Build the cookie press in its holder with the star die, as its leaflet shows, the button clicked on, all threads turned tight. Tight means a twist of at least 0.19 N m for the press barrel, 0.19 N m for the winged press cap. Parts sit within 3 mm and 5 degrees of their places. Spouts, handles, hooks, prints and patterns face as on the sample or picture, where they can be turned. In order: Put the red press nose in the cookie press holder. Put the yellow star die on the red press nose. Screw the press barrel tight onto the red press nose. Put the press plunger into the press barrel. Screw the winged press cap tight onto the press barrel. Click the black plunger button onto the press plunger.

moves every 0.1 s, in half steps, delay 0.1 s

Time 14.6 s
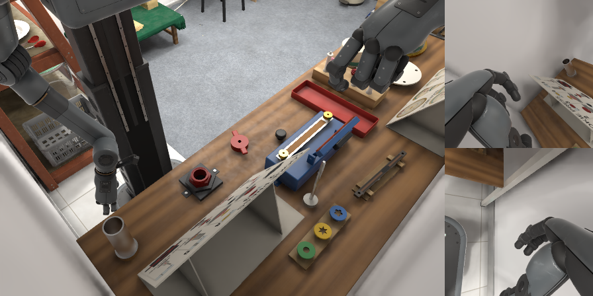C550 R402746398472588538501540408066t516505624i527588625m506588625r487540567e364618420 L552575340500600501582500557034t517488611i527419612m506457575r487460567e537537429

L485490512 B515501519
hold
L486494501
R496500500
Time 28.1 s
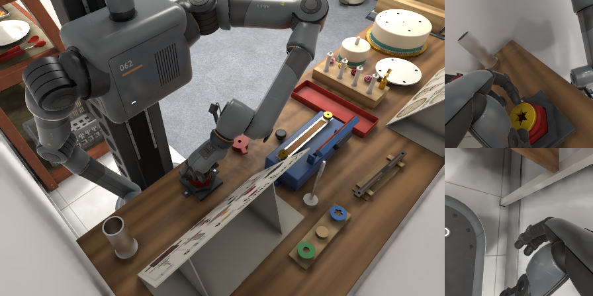C550 R408813393471588536506539408066t516505624i527588625m506588625r487540567e372686410 L480695387496600504578501562023t517481608i526427609m506455563r487458556e555614459

L500502500
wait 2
Lt501498500i500503499
Lt499500500i500501500
Lt500501500i500499500
Lt500502500i500498500
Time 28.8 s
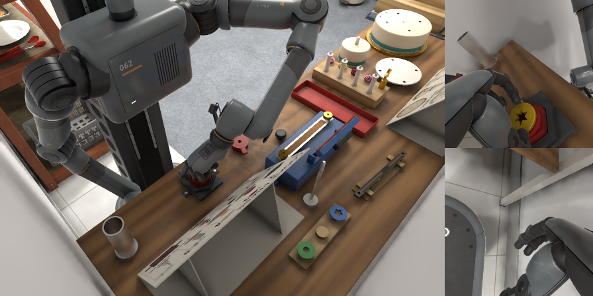C550 R408813393471588536506539408066t516505624i527588625m506588625r487540567e372686410 L480695387496600504578501562023t517481608i526428609m506455563r487458556e555614459

Lt500503500i500497500
Lt500504500i500496500
Lt500505503i500494503m500501504r500501504
Lt500504502m500501507r500501505
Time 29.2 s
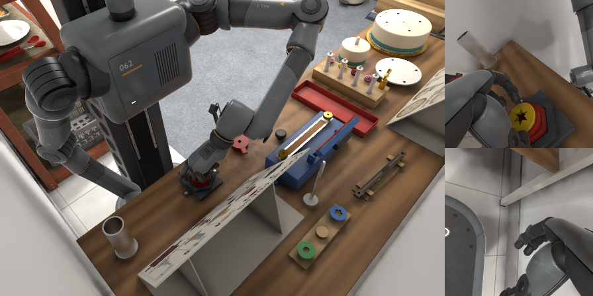C550 R408813393471588536506539408066t516505624i527588625m506588625r487540567e372686410 L480695387496600504578501562028t517484608i527425609m506455563r487458556e555614459

Li500497502m500501509r500500506
Lm500500506r500501506
L500494500m500500505r500501505
L500482500
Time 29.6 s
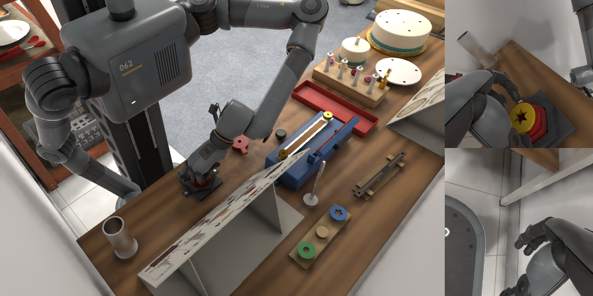C550 R408813393471588536506539408066t516505624i527588625m506588625r487540567e372686410 L480695387496600504578501562033t517488610i527420612m506457572r487459563e555614459

L500472500r500500502
L498464500
L500470500
L500486500
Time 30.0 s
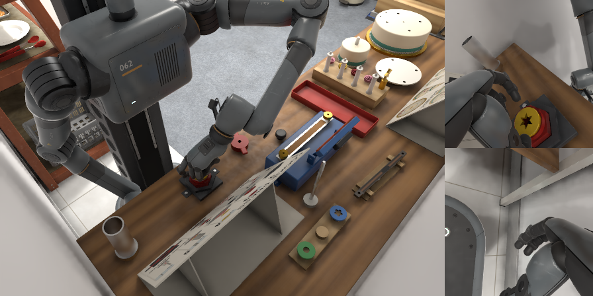C550 R408813393471588536506539408066t516505624i527588625m506588625r487540567e372686410 L480690387496600504578501562033t517488610i527420612m506457574r487460566e555611460

hold
hold
L500500500
Lt500500501i500499501m500500501
Lt500504507i500493508m500498512
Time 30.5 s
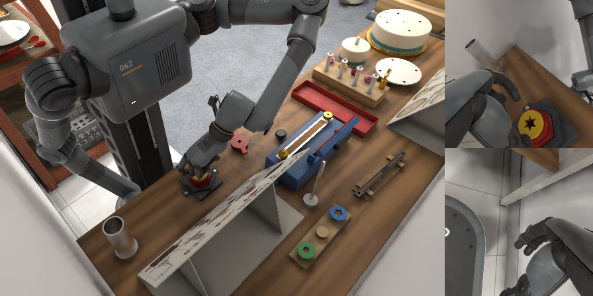C550 R408813393471588536506539408066t516505624i527588625m506588625r487540567e372686410 L480688387496600504578501562033t517488610i527420612m506457574r487460567e555610461

Lt500512512i501483512m500485535
Lt500521511i502478510m500462546
Lt500519506i502483504m500442537
Lm500454517
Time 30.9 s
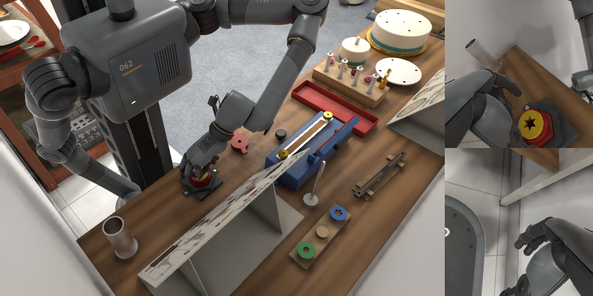C550 R408813393471588536506539408066t516505624i527588625m506588625r487540567e372686410 L480688387496600504578501562070t516503623i529399624m506435616r487460567e555610461

Lt501506499i500497499m500472502
Lm500487499
hold
Lt500501500
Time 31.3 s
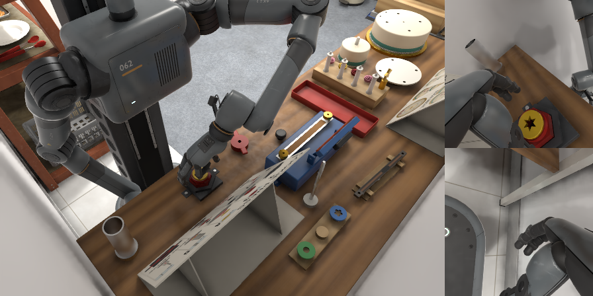C550 R408813393471588536506539408066t516505624i527588625m506588625r487540567e372686410 L480688387496600504578501562096t517512622i529394623m506395624r487460567e555610461

L493492493500502500500t500495501i499510501m500509500
L480480480500506500500t500489502i498516502m500513501
L464466461498510498500t500486501i499515501m500513500
L450452443498512498500t500488501i499506500m500506500
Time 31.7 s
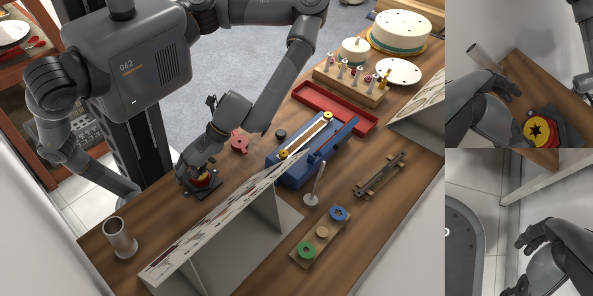C550 R408813393471588536506539408066t516505624i527588625m506588625r487540567e372686410 L477685384496600504580501560086t517507623i528406625m506403625r487460567e555610458

L437444432500512498500i500503500m500505500
L430440427500512498500m500504500
L428440425498514500500t499499498
L428442423498514500500t499502500i500503500m500503500r500500499
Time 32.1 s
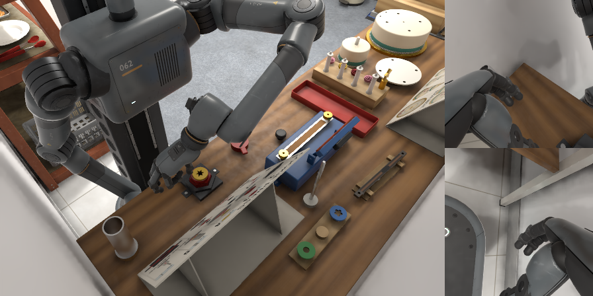C550 R408813393471588536506539408066t516505624i527588625m506588625r487540567e372686410 L464672368498600503586500552070t517497624i527411625m506410625r487460567e548606439

L428446421496512498500t499500500i500501500m500501500r500501500
L426450421496512498500t500498500m500501500r500501500
L424458419498514500500t500493500i500502500m500503500r500500498
L423466417498516500500t501492500i500503500r500500497
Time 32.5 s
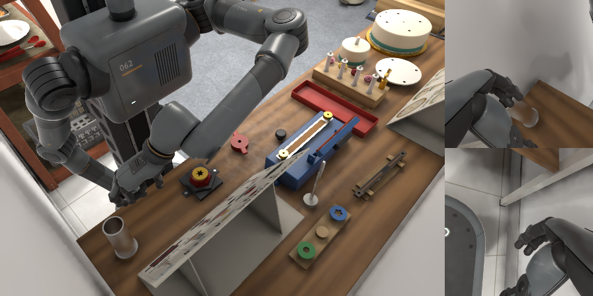C550 R408813393471588536506539408066t516505624i527588625m506588625r487540567e372686410 L448661350499600502590500543068t517496624i527412625m506411625r487460566e534603420

L432488426496514498500t500502500i500499500m500499500r500500501
L448516441496510498500t500503500r500500502
L466530461496508500500
L486532483
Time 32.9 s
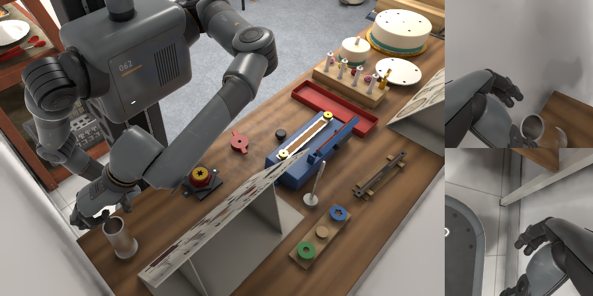C550 R408813393471588536506539408066t516505624i527588625m506588625r487540567e372686410 L434660335500600501594500533067t517494624i527412625m506411625r487460566e516606406

L500524496498502500500
L504512500
hold
hold
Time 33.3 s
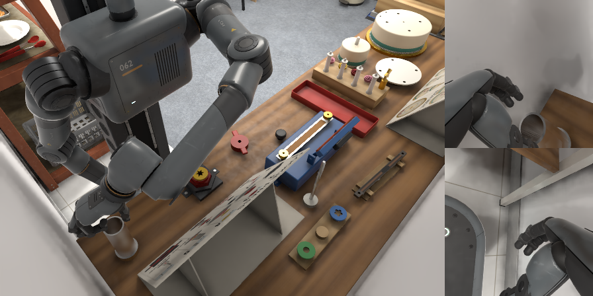C550 R408813393471588536506539408066t516505624i527588625m506588625r487540567e372686410 L433664334500600500595500532067t517495624i527411625m506411625r487460567e513610404

L500500500
L504508502t500498500i500503500m500503500
L511520507
L511534509498498500500t500501500i500499500m500501500
L507544505t500498500i500501500m500502500r500500499
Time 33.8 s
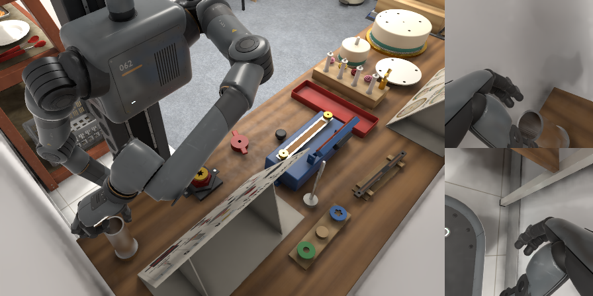C550 R408813393471588536506539408066t516505624i527588625m506588625r487540567e372686410 L434667335500600500595500532064t517494624i527413625m506413625r487460567e514611405

L502542500500500500500t500500499m500501500r500499500
L498530498i500501500r500499500
L498518500t500496500i500503500m500503500r500500499
Lt500499500i500501500m500499500r500501500
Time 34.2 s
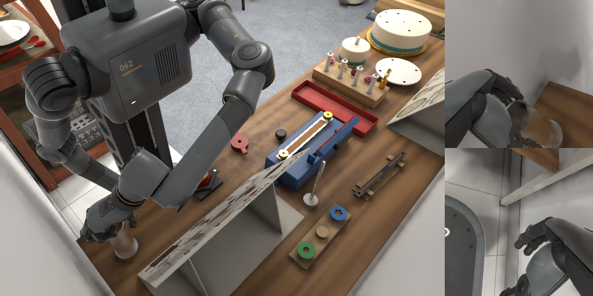C550 R408813393471588536506539408066t516505624i527588625m506588625r487540567e372686410 L435675335500600500595500532063t517493623i527414625m506414625r487459566e515615405

Lm500499500
L502500500i500499500r500500501
Lt500501500
Lt500495500i500505500m500505500
Li500505500
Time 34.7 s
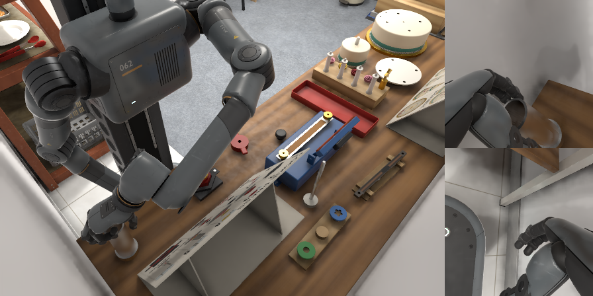C550 R408813393471588536506539408066t516505624i527588625m506588625r487540567e372686410 L435676335500600500595500532062t517492624i527415625m506414625r487460567e515616405

Lm500505500
Lt500496500i500505500m500505500
Lt500496500i500505500m500505500
Lt500496500i500505500m500505500
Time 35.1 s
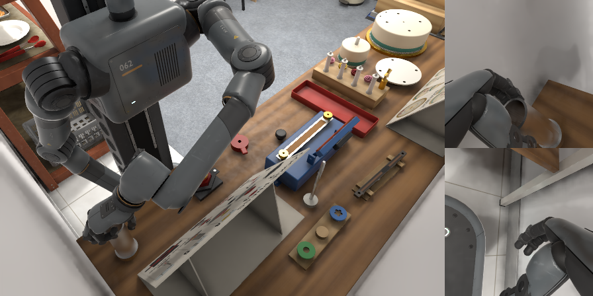C550 R408813393471588536506539408066t516505624i527588625m506588625r487540567e372686410 L435676335500600500595500532051t517487624i527420625m506419625r487460567e515616405

Lt500496500i500505500m500505500
Lt500501500i500500499m500505500
Lm500505500
Lt500494499i500504499m500502499
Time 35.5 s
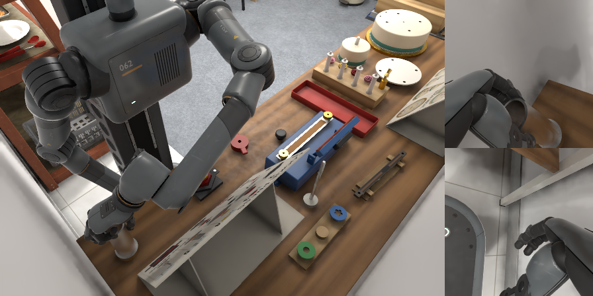C550 R408813393471588536506539408066t516505624i527588625m506588625r487540567e372686410 L435676335500600500595500532044t517485624i526424625m506425625r487460567e515616405

Lt501479497i499510499m500507498r500500497
Lt502468492i499516497m500512495
L500494500t503467491i499516497m500514495r500500497
L500484500t504467491i499518497m500516495r500500497
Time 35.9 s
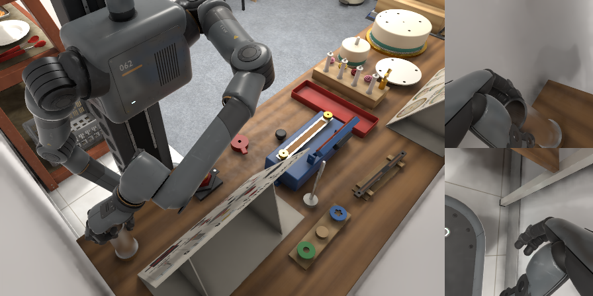C550 R408813393471588536506539408066t516505624i527588625m506588625r487540567e372686410 L435676335500600500595500532041t516483623i526425624m506426625r487460565e515616405

L502466504r500500497
L507448509500496500500r500500497
L521440526500492500500r500500497
L543442550500486500500
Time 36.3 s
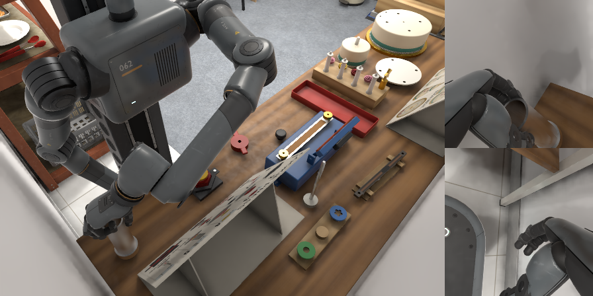C550 R408813393471588536506540408066t516505624i527588625m506588625r487540567e372686410 L436669336500600500594500533040t516482624i526425625m506426624r487460561e516611406

L561452570500482500500r500499497
L570462581500482500500
L573474583502482500500
L573482583502482500500i499518496r500499499
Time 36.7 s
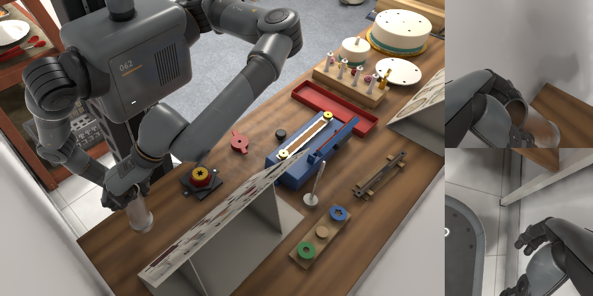C550 R408813393471588536506539408066t516505624i527588625m506588625r487540567e372686410 L448659350500600499590501545040t516482624i526425625m506427624r487459558e532600419

L573488585502484500500
L573492585502484500500
L573498585502482500500
L573504583502482500500
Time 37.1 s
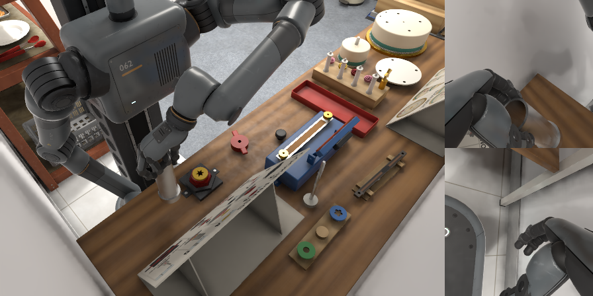C550 R408813393471588536506539408066t516505624i527588625m506588625r487540567e372686410 L463656368500600499583501556040t516482624i526425625m506427625r487458557e546594441

L564510574502484500500
L552516557502486500500
L536520539502488500500
L520520522502492498500
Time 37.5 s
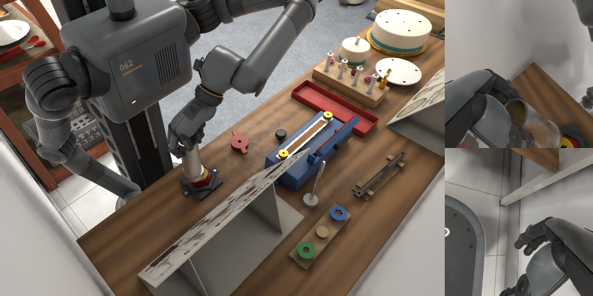C550 R408813393471588536506539408066t516505624i527588625m506588625r487540567e372686410 L477657385500600499575501566040t516482624i526425625m506427624r487458557e552593464

L509516511502496498500
hold
hold
hold
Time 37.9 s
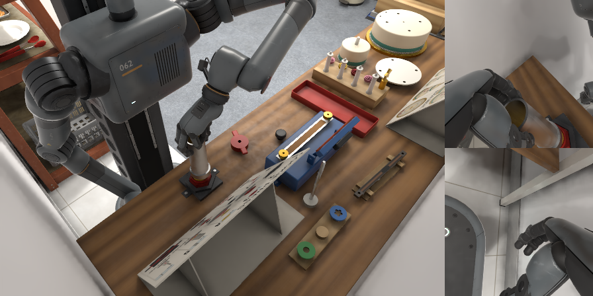C550 R408813393471588536506539408066t516505624i527588625m506588625r487540567e372686410 L480661388500600499572500569040t516482624i526425625m506427624r487458557e553594469

L502506498502500504500
L504512496505500506500
L504516496505500506500
L502514498504500504500
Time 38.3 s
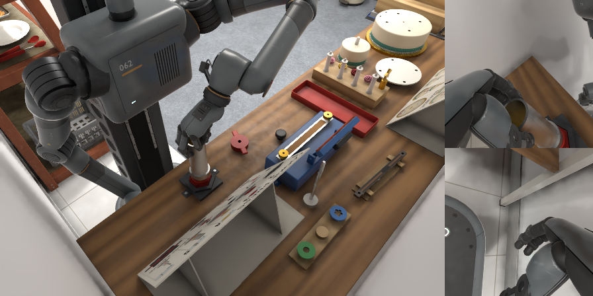C550 R408813393471588536506539408066t516505624i527588625m506588625r487540567e372686410 L480662388498600501572501569040t516482624i526425625m506427624r487458557e553596468

L500514500
L500512500
hold
hold
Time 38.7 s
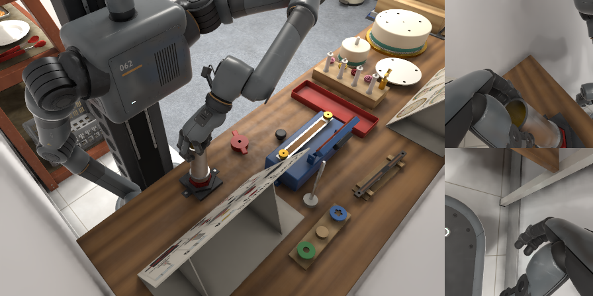C550 R408813393471588536506539408066t516505624i527588625m506588625r487540567e372686410 L480666387496600503572500569040t516482624i526425625m506427624r487458557e554598467

L500500500500506500500t505467490m500515495r500499499
L500502500500542500500
L500502500500580500500
L500502498500596500500
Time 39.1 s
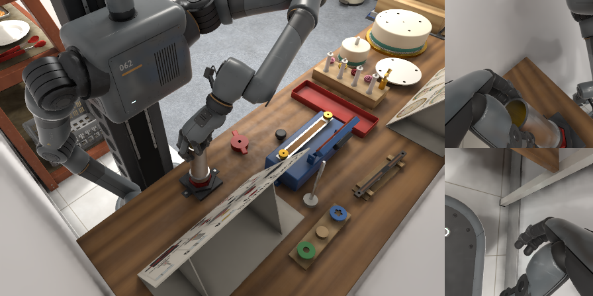C550 R408813393471589536506539408066t516505624i527588625m506588625r487540567e372686410 L480666388497600504581500559040t517482624i526425625m506427624r486457556e554601465

L498502498500598498500
L498504500500598498500
L498504500500600498500
L500502500500600498500
